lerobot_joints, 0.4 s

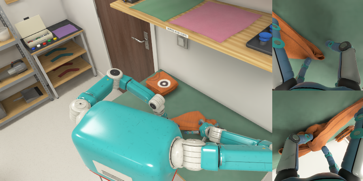R joints 48 84 -79 138 16 -31 63, 384 -231 846, 55 49 -68, 52 44 74, 34, tips 0 -24 123, 96 0 108, 0 23 123, -96 0 108. L joints 83 22 -87 107 -103 73 -63, 330 -15 819, 1 -9 -100, -97 -24 1, 52, tips 0 33 123, 96 0 109, 0 -32 123, -96 0 108. Torso joints 411. Base. Camera -388 -381 1895, 60 42 -68, 46 -88 -14
{"right_j1.pos": 47.8, "right_j2.pos": 83.6, "right_j3.pos": -79.3, "right_j4.pos": 138.1, "right_j5.pos": 16.2, "right_j6.pos": -31.5, "right_j7.pos": 62.8, "right_grip.pos": 27, "right_thumb_x.pos": 0.0, "right_thumb_y.pos": -24.0, "right_thumb_z.pos": 122.9, "right_index_x.pos": 96.2, "right_index_y.pos": 0.0, "right_index_z.pos": 108.4, "right_middle_x.pos": 0.0, "right_middle_y.pos": 23.4, "right_middle_z.pos": 122.8, "right_ring_x.pos": -96.2, "right_ring_y.pos": 0.0, "right_ring_z.pos": 108.4, "left_j1.pos": 83.0, "left_j2.pos": 21.9, "left_j3.pos": -86.9, "left_j4.pos": 106.7, "left_j5.pos": -103.5, "left_j6.pos": 72.9, "left_j7.pos": -63.4, "left_grip.pos": 41, "left_thumb_x.pos": 0.0, "left_thumb_y.pos": 32.9, "left_thumb_z.pos": 122.9, "left_index_x.pos": 95.6, "left_index_y.pos": 0.0, "left_index_z.pos": 108.7, "left_middle_x.pos": 0.0, "left_middle_y.pos": -32.3, "left_middle_z.pos": 122.9, "left_ring_x.pos": -96.4, "left_ring_y.pos": 0.0, "left_ring_z.pos": 108.4, "t1.pos": 411.2, "forward.pos": 0.0, "left.pos": 0.0, "turn_left.pos": 0.0}

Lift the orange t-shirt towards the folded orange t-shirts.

{"right_j1.pos": 48.2, "right_j2.pos": 83.4, "right_j3.pos": -79.4, "right_j4.pos": 138.0, "right_j5.pos": 16.7, "right_j6.pos": -31.6, "right_j7.pos": 62.7, "right_grip.pos": 26, "right_thumb_x.pos": 0.0, "right_thumb_y.pos": -22.0, "right_thumb_z.pos": 122.9, "right_index_x.pos": 96.3, "right_index_y.pos": 0.0, "right_index_z.pos": 108.3, "right_middle_x.pos": 0.0, "right_middle_y.pos": 21.5, "right_middle_z.pos": 122.8, "right_ring_x.pos": -96.3, "right_ring_y.pos": 0.0, "right_ring_z.pos": 108.3, "left_j1.pos": 82.8, "left_j2.pos": 21.8, "left_j3.pos": -87.1, "left_j4.pos": 106.6, "left_j5.pos": -103.7, "left_j6.pos": 72.7, "left_j7.pos": -63.4, "left_grip.pos": 40, "left_thumb_x.pos": 0.0, "left_thumb_y.pos": 30.4, "left_thumb_z.pos": 122.9, "left_index_x.pos": 95.4, "left_index_y.pos": 0.0, "left_index_z.pos": 108.9, "left_middle_x.pos": 0.0, "left_middle_y.pos": -29.9, "left_middle_z.pos": 122.9, "left_ring_x.pos": -95.7, "left_ring_y.pos": 0.0, "left_ring_z.pos": 108.4, "t1.pos": 411.2, "forward.pos": -0.2, "left.pos": 0.0, "turn_left.pos": 0.0}
